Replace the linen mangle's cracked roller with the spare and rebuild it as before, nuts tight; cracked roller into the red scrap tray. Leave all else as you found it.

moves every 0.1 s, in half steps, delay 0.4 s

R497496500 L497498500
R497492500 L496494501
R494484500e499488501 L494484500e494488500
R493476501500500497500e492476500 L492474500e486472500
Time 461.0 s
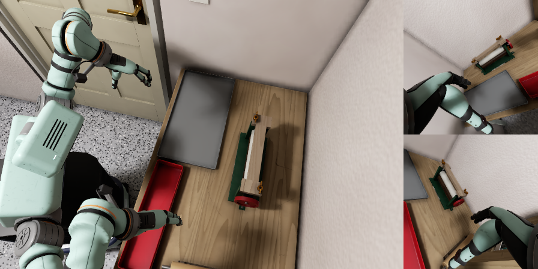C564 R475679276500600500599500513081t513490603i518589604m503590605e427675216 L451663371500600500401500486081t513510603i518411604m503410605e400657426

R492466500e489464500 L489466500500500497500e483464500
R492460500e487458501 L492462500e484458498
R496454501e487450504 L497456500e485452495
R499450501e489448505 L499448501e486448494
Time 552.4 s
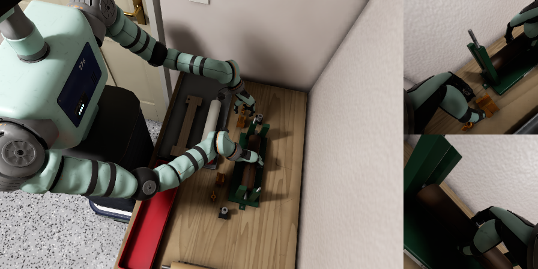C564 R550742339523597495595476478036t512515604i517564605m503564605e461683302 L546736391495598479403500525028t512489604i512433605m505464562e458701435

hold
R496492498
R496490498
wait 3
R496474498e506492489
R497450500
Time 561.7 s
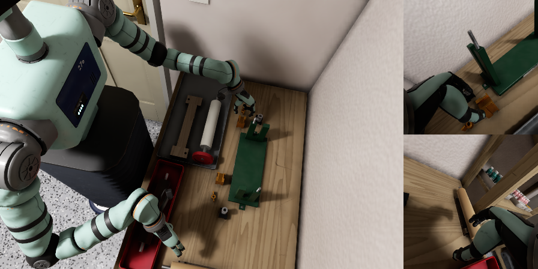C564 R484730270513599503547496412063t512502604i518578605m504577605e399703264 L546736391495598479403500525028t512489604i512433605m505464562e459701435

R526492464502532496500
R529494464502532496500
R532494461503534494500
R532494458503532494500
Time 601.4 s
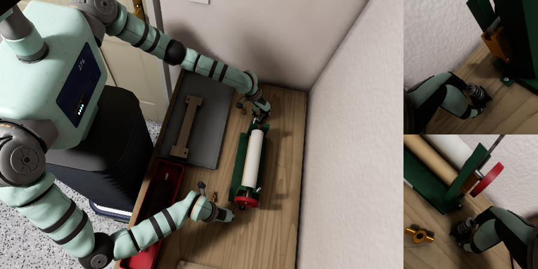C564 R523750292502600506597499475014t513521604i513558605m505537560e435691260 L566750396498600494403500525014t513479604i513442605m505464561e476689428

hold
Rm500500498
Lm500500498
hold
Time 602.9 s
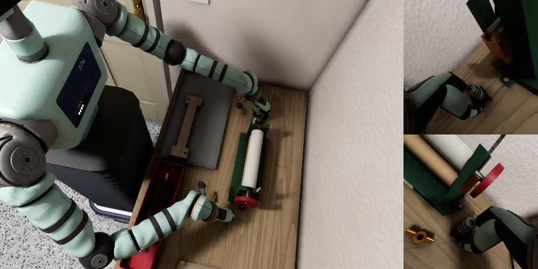C564 R523748293502600507597499475015t513521604i512558605m505538553e435691260 L566748395498600494403500525014t513479604i513442605m505463553e476690428

R503396503501500501500e522468479 L488398470496498501500
R515400510506498500500e534464487 L487400463494498503500
R531404518507498499500 L484404457
R547418530507498499500 L483410450496500501500e520482484
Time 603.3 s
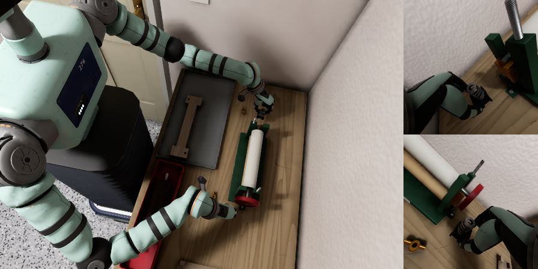C564 R523731293503600506597499475015t513521604i512558605m505538553e435687256 L565731393498600491403500524014t512479604i513442605m505463553e475689432

R560434540507498499500 L482420446494500503500
R561454541506498497500 L481446451496498501500
R554478537 L484476460497498500500
R535502525503500497500 L489508474
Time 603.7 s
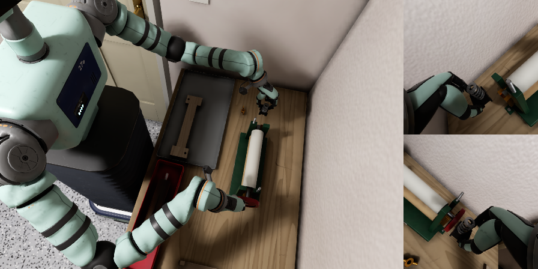C564 R530711297503599511597500476015t513521604i512558605m505538553e445680256 L562710383497599488403500524014t512479604i513442605m505463553e478687429

R514520512 L493534490t503481495
R501530504 L494540497
R497528500 L496530498
R496514498 L497516500
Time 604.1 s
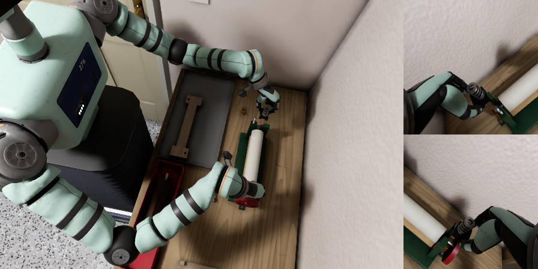C564 R542706304503599514597500477015t513521604i512558605m505538553e454676263 L559704375497599486403500522014t512479604i513442605m505463553e480686425

R497502500
hold
hold
hold
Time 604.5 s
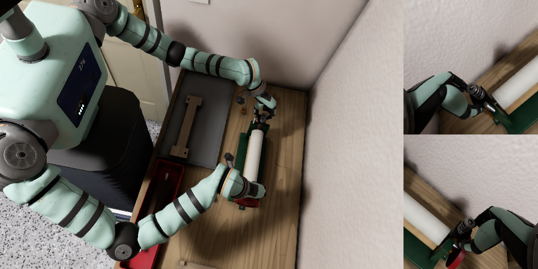C564 R543712305504599515597500477015t513521604i512558605m505538553e454678266 L559712374496599486403500523014t513479604i513442605m505463553e478688425

hold
hold
hold
L496496501
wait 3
R497500500 L499500501
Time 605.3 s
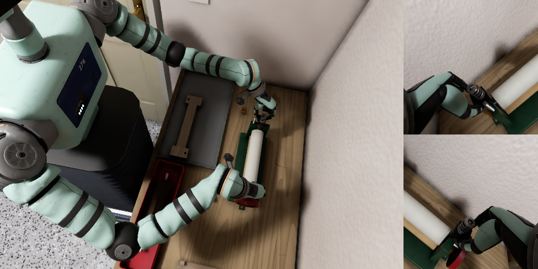C564 R543713305504599515597499477015t513521604i512558605m505538553e454678266 L559713374496599486403500523014t513479604i513442605m505463553e478689425

R494504500500502500500 L499504501499498501500
R494506500 L499506501
R497506500 L499504501
R497506500 L497504500
R497504500 L497504500
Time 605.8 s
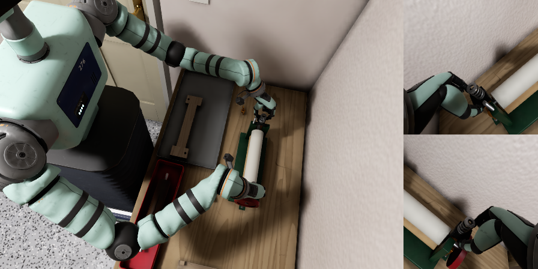C564 R543713305504599515597499477015t513521604i512558605m505538553e454679266 L559713374496599486403500522014t513479604i513442605m505463553e477689425

R497500500 L497502500
hold
hold
hold
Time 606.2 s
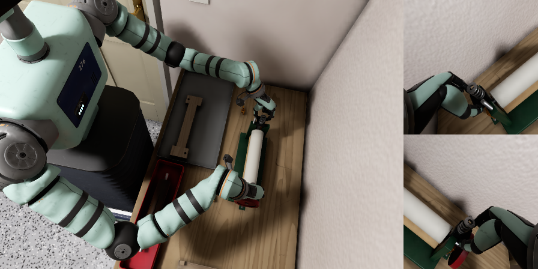C564 R542715305504599515597500476015t513521604i512558605m505538553e453679266 L559715374496599485402499522014t513479604i513442605m505463553e477689425

R499508501496500501500 L497508500504500499500
R499522501493500501500 L497520500509500497500
R499526501490500501500 L497524500509500497500
R496524501489500503500 L497524500510500496500
R496518501 L497520500
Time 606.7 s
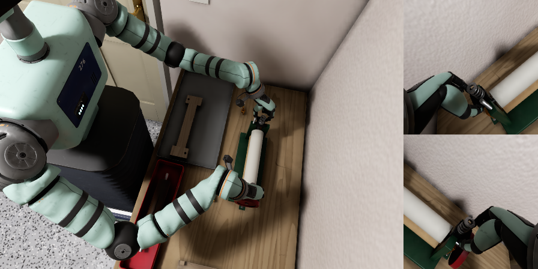C564 R542716305504599515597500476015t513521604i512558605m505538553e453680266 L559716374496599485402499522014t513479604i513442605m505463553e477689425

R497512500 L497512500
R497504500 L497504500
hold
hold
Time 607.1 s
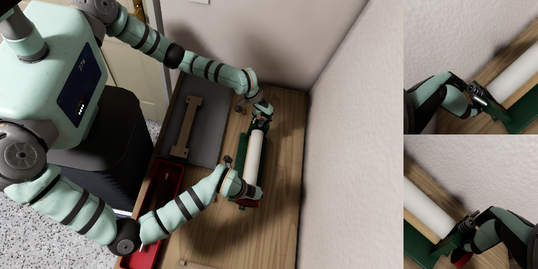C564 R542722305502600508597500476015t513521604i512558605m505538553e454681269 L559722374498600492402500522014t513479604i513442605m505463553e476690424

Rt501514497i502486497 Lt501486496i501514496
Rt500504499i501496499 Lt500496499i500504499
Rt500499500i500501500 Lt500501500i500499500
Rt500499500i500501500 Lt500501500i501499500
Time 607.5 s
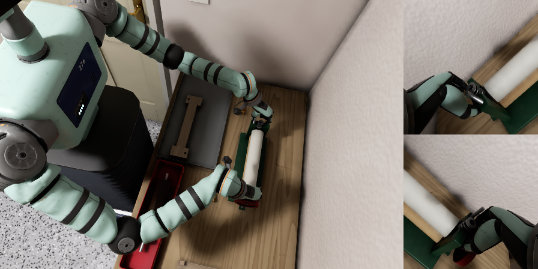C564 R542724305502600507597500476014t513521604i512558605m505538553e454681269 L559724374498600493402500522014t513479604i513442605m505463553e476691424

Rt500498500i500501500 Lt500502500i500498500
Rt500498500i500502500 Lt500502500i500498500
Rt500493500i500506500m500499502 Lt500507500i500494500m500500502
Ri500507500m500499505 Lt500507500i500494500m500500505
Ri500504500m500498506
Rm500499506 Lt500502500m500500505
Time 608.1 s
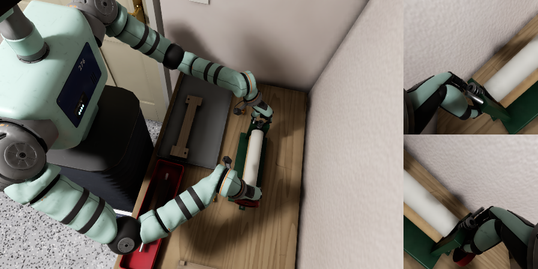C564 R542724305502600507597500476019t513518604i512561605m505538553e454681269 L559724374498600493402500522019t513482605i513439605m505463553e476691424

R499494501m500500505 L499494501m500500504
R499478501 L499480501m500501504
R497460500t500498500i500502500 L496468501t500502500i500498500
R497442500t500492500i500508500 L491464503t500508500i500492500
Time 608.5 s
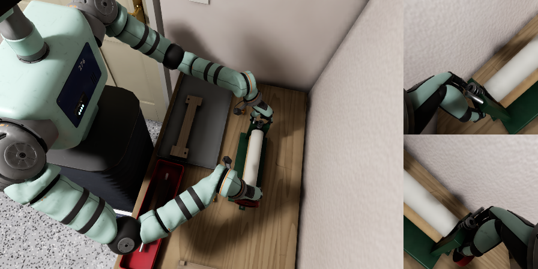C564 R542724305502600507597500476026t512512605i512566605m505536558e454681269 L559724374498600493402500522028t513488605i513433605m505463557e476691424

R494432503t500487500i500513500e514476489 L484464509t500513500i500487500
R480432514t500484500i500516500 L465478525503500500500t500517500i500484500
R461440529499500501500t501487499i501512499 L445494538i500488499
R439464547 L432506548
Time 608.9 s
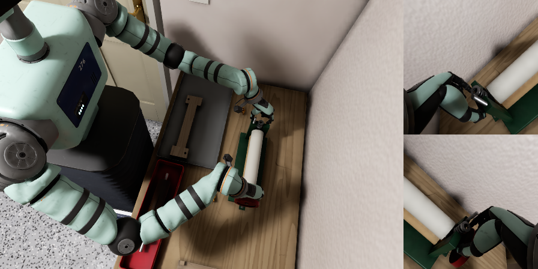C564 R542718305502600507597499476029t512511605i512568605m505536562e454680269 L558720374498600493402500522029t513489605i513432605m505464562e476690424

R422488560496500501500 L425516552
R418506564t500499500 L424522553503500500500
R418520564499498501500 L424524553
R418530562497498503500 L424526553503500500500
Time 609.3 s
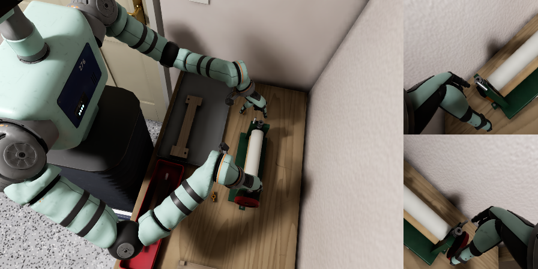C564 R534705311502600506597499476054t513493604i513584606m505536562e454679267 L548717382499600494402500522055t513507604i513416605m505464562e468695431

R419536560e474540530 L424526553
R421540559497500503500 L425528552504500502500
R422542557 L424530550
R425546557499498501500 L424530550503500500500
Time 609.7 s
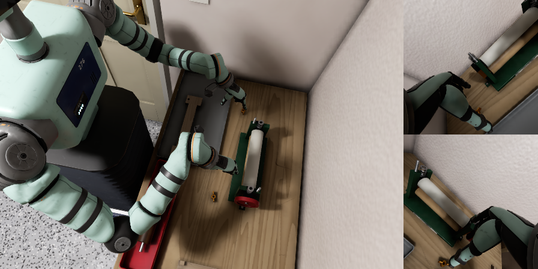C564 R516708325502600504597499477055t513492604i513583606m505536562e449688272 L531722394500600496402501522055t513508604i513417606m505464562e452701443

R428550555499498501500e465532533 L427530550
R428554552497500503500e468528530 L428532549503500500500
R431558549 L429534548
R441564542499500501500 L440532541
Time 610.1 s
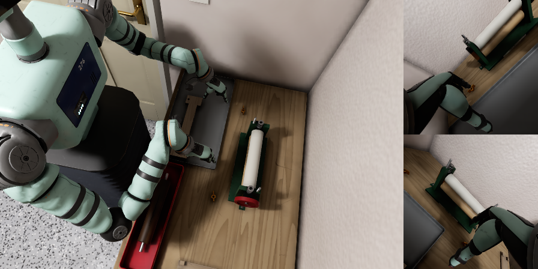C564 R501717336501600502597499477055t513492604i513583606m505536562e443695277 L516728404499600497402500522055t513508604i513417606m505464562e438703451

R451566536 L454528530
R470556520500498500500e493504504 L474524516
R489540505e504496496 L490522507
R499520499e504496496 L497512500
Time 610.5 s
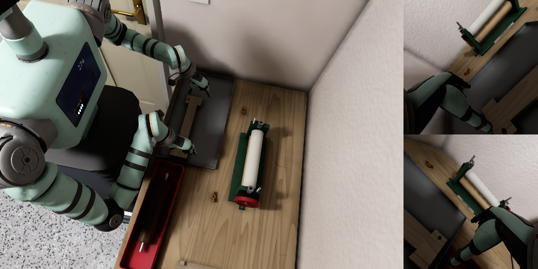C564 R486730348500600500597500477055t513492604i513583606m505536562e435702284 L501736415500600499402500522055t513508604i513417606m505464562e418699460

R500504497
hold
hold
hold
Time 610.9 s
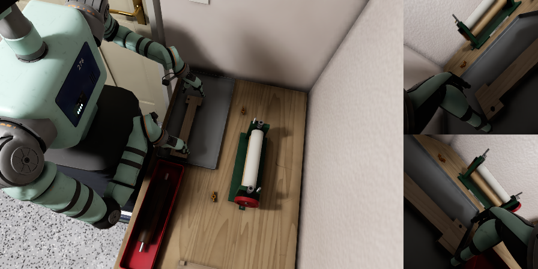C564 R481742352500600500598500478055t513492604i513583606m505536562e432703286 L496742419500600499402500522055t513508604i513417606m505464562e410697463

L499498499
R500498497
hold
hold
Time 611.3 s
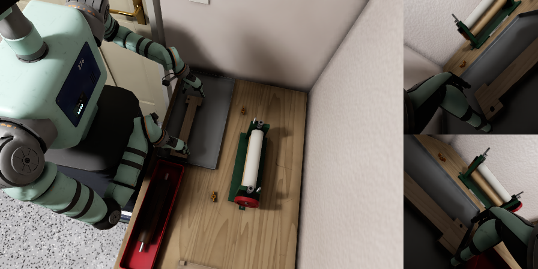C564 R481742352500600500598500478055t513492604i513583606m505536562e433703286 L496742419500600499402500522055t513508604i513417606m505464562e410697463

hold
R499510499 L500510497503500500500
R500524497 L500524497
R500530497 L499528496
R500528497 L500528497501500499500
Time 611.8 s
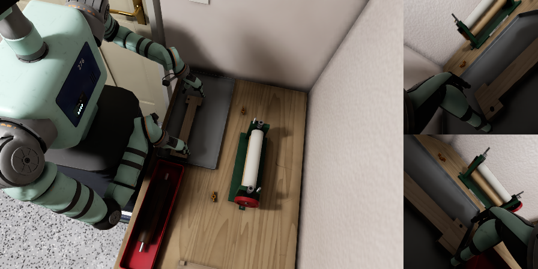C564 R481742351500600500598500478055t513493604i513583606m505536562e433703286 L496742418500600499402500522055t513508604i513417606m505464562e410697462

R499520499 L499520499
R499510499500502500500 L499510499
R499502499
R499498499500500500500 L499498499
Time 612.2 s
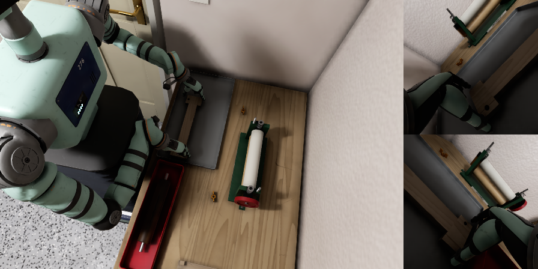C564 R481749351500600500598500478055t513493604i513583606m505536562e433703285 L496749418500600501402500522055t513508604i513417606m505464562e410698460

Rt500504500i500500499 Lt500496500i500500499
Rt500506500i500497499 Lt500493500i500502499
Ri500498499 Li500497499
Rt500505500i500499499 Lt500495500
Rt500506500i500496500 Lt500493501i500502500
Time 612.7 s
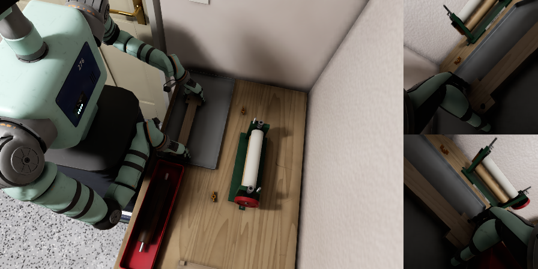C564 R481750351500600500597500478053t513494604i513583606m505536562e433703286 L496751418500600501402500522054t513507604i513418606m505464562e410699460

Rt500506500i500494500 Lt500482501i500518502m500500498
Rt500501500i500498500 Lt501470499i501531500m500500497
Rt500513501i500488501m500500499 Lt502466497i502531499
Rt501526499i501476500m500500497 Lt501463496i502528498m500500497
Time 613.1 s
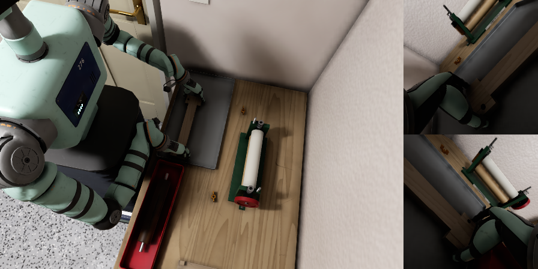C564 R481750351500600500597500478045t513500604i513579605m505536562e433703286 L496751418500600501402500522047t513500604i513419606m505464562e410699460

Rt502536495i502466496 Lt501463497i502526498m500500497
Rm500500497 Li502526498
Ri502466495m500500497 Li502526498m500500497
R499498499
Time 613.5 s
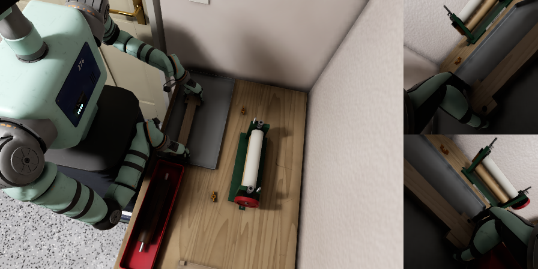C564 R481750351500600500597500478042t513502605i513577606m505537561e433703286 L496750418500600501402500522045t513502604i513426607m505464559e410699460

Rm500500497
Li502526498m500499498
R499494499e507496499 L499496499
R500480497m500500498 L499480499
R504462496 L503462497
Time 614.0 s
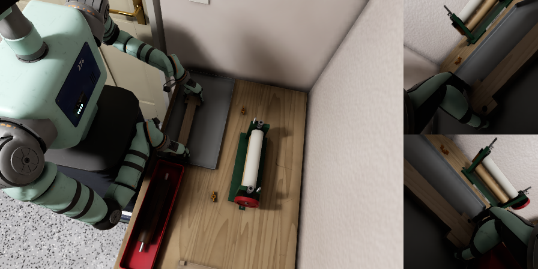C564 R481750351500600500598500478041t512503605i512577606m505537557e433703286 L496750418500600500402500521045t513502604i513426607m505464555e410699460

R519446485 L520446484500502500500
R536436471m500501499 L538434470
R551434460e527480477 L551432460
R558436453e533474474 L559434455e587514478
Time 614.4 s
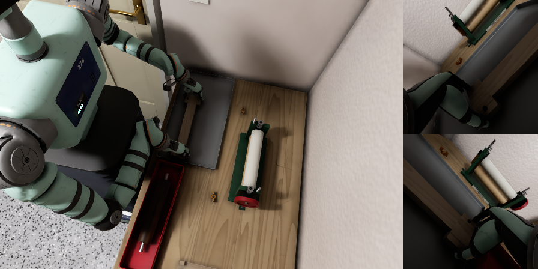C564 R481748351500600500598500478041t512503605i512577606m505537554e434703285 L496748418500600501402500521046t514502604i513426608m505463553e410698460

R561438453e532474475 L562436452501502501500
R561438453e533472477 L562436452
R561438451499502499500e535468475 L564438451500502500500
R561440451e533466477 L564440451
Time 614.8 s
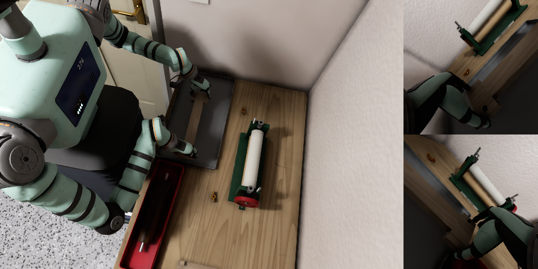C564 R492733343500600500598500478042t512503605i512577606m505538553e438699280 L507733410500600500402500522046t514502604i513426608m505463553e425701457

R562442452501502499500e533462477 L564442451499502499500
R564444451e533460477 L564444451
R562446449499502499500e532460478 L565444449500502500500t500463496i502525498m500499499
R564448448e532458481 L566446448
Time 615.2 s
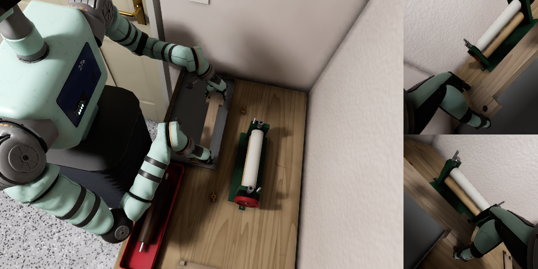C564 R506720333499600499597501477042t512503605i512577606m505538553e446692275 L522720399500600501403499523046t514502604i513426608m505463553e446702447

R566450448500502497500e530456482 L566450448501502499500
R566454448 L566452448
R566458448 L569458448499502499500
R565466449 L568466449
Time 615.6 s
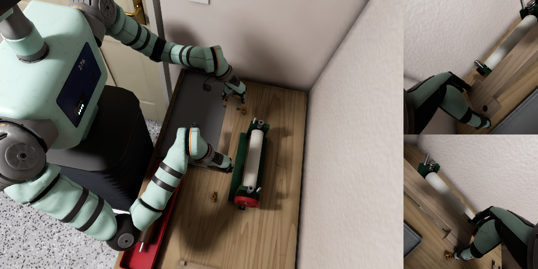C564 R519710323499600500597501476042t512503605i512577606m505538553e451685271 L536710390499600501403499523046t514502604i513426608m505462553e460699439

R553486458 L555488459
R538508470 L538510470
R519520485 L519522485
R501524499 L503526497
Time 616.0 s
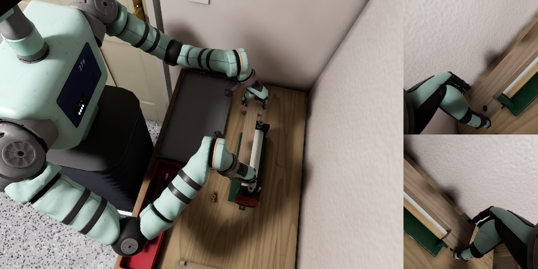C564 R537700310499600500597501476042t512503605i512577606m505538553e459673268 L554700376500600501403499524046t514502604i513426608m505462552e479687425

R496516501 L496516501500502500500
L494504503
hold
hold
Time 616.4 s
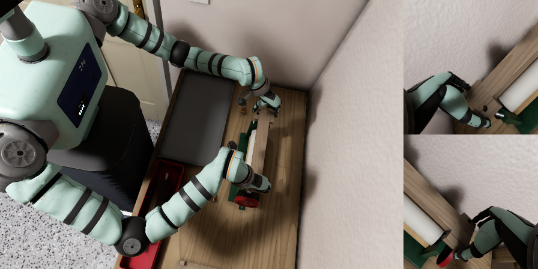C564 R543703306500600500597500476042t512503605i512577605m505538553e460672268 L560703372500600501403500524046t514502604i513426608m505462552e482684421

hold
Lt499463496i502525498
R496496501
hold
R497496503
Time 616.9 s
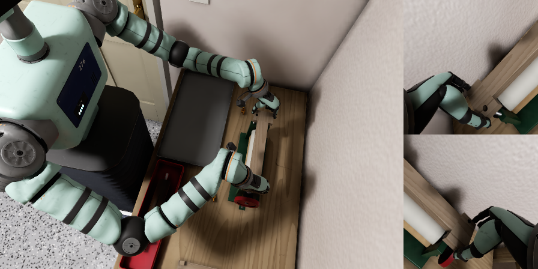C564 R543705306500600500597500476042t512503605i512577606m505538553e460673268 L559705372500600501403500524046t514502604i513426608m505462552e482685421

hold
hold
R499498501 L499498499
R499502501500502500500 L500502500
R497504500 L499504499
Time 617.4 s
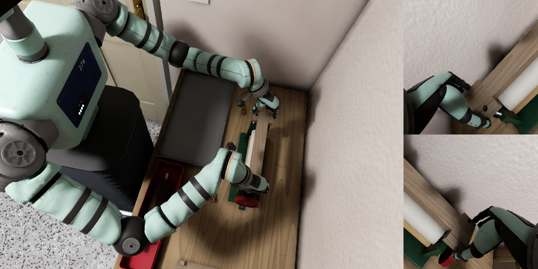C564 R542705306500600500597500476042t512503605i512577605m505538553e459673268 L559705372500600501403500524046t514502604i514426608m505462552e481685421

R497504500 L497506500
R499504501 L496506501
R499504501 L497504500
R497502500 L497500500
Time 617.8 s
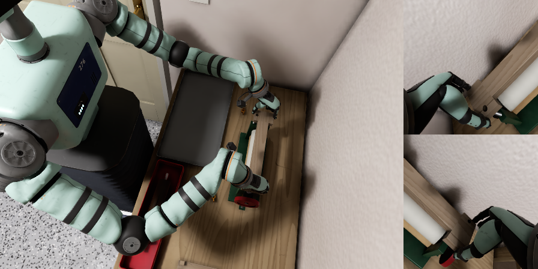C564 R542706306500600500597500475042t512503605i512577605m505538553e459674269 L560706372500600501403500524046t514502604i514426608m505462552e481685421

L497498500
hold
hold
R499508501 L497508500
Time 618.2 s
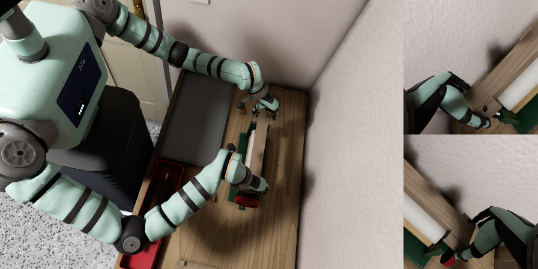C564 R542708306499600500597500475042t512503605i512577605m505538553e459674269 L560708372500600501403500524046t514502604i514426608m505462552e481685421

R499520501 L497518500
R497518500 L497518500
R497512500 L497512500t500462496i501525498
L497504500
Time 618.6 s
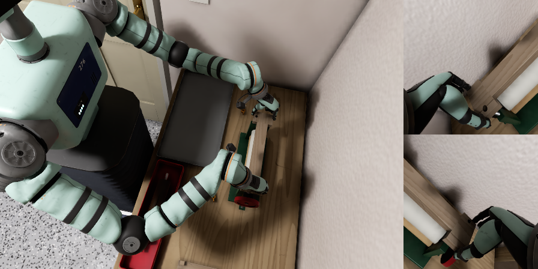C564 R542709306500600500597500475042t511503605i512577605m505538553e459674269 L560709372500600501403500524046t514502604i514426608m505462552e481686422

hold
hold
Rt502518499i501482500 Lt499481501i500512501
Rt499500500i500499500 Lt499500500i500499500
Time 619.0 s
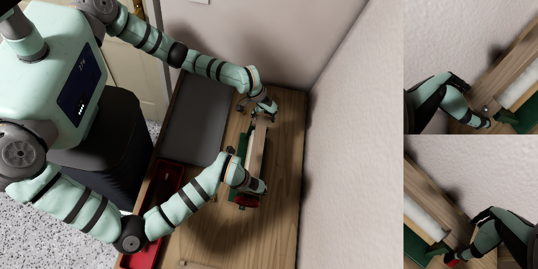C564 R542712306500600500597500475042t511503605i512577605m505538553e458676269 L560712372500600501403500524046t514502604i513426608m505462552e480687422

Rt500499500i500501500 Lt500501500
Rt500499500i500502500 Lt500501500i500498500
Rt500499500i500502500 Lt500501500i500498499
Rt500498500i500502500 Lt500502500
Rt501492499i501507499m500499503
Rm500499506 Li501497499
Rm500499506
